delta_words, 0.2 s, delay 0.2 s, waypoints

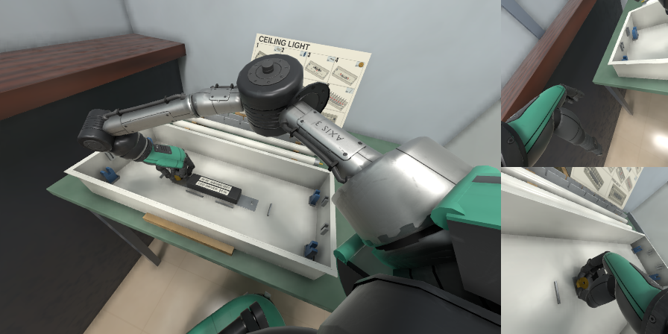R -186 404 338, 0 100 1, 88 0 48, 17, tips 13 31 124, 24 62 125, 7 65 125, -10 43 56, -22 42 51. L -443 286 93, 0 100 0, 52 0 -85, 96, tips 15 12 123, 21 -106 124, 4 -106 125, -13 -107 122, -28 -104 102. Base. Head -32 37. Camera 427, 7 72 70, 100 -9 0

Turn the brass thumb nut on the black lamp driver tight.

R up 1 near 1 tipnear 1 cw 8 tipright 1 close 14t505519494i498493498m499490496r500500500l500500500 L right 0 tipaway 0 B500500500 E501500
